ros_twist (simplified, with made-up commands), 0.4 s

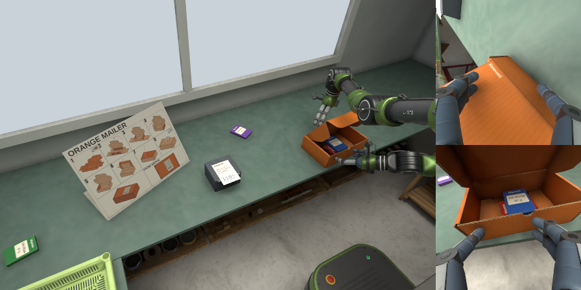R 427 18 862, 85 -7 -53, -8 -100 0, 79, tips 0 -49 146, 12 47 147, -12 48 146. L 622 19 903, -32 55 -77, 40 -66 -64, 100, tips 0 58 145, 12 -57 147, -12 -60 146. Base. Camera -58 877 1685, 66 -31 -68, -43 -90 0

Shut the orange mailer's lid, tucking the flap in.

right_twist: {linear: {x: 0.007, y: -0.059, z: 0.195}, angular: {x: -0.15, y: 0.31, z: 0.10}}
right_gripper: {position: 0.079}
right_thumb: {thumb_x: 0.000, thumb_y: 0.000, thumb_z: 0.000}
right_index: {index_x: 0.000, index_y: 0.000, index_z: 0.000}
right_middle: {middle_x: 0.000, middle_y: 0.000, middle_z: 0.000}
left_twist: {linear: {x: -0.006, y: -0.001, z: -0.013}, angular: {x: 0.04, y: 0.00, z: 0.00}}
left_gripper: {position: 0.097}
left_thumb: {thumb_x: 0.000, thumb_y: 0.000, thumb_z: 0.000}
left_index: {index_x: 0.000, index_y: 0.000, index_z: 0.000}
left_middle: {middle_x: 0.000, middle_y: 0.003, middle_z: 0.001}
cmd_vel: {linear: {x: 0.000, y: 0.000}, angular: {z: 0.000}}
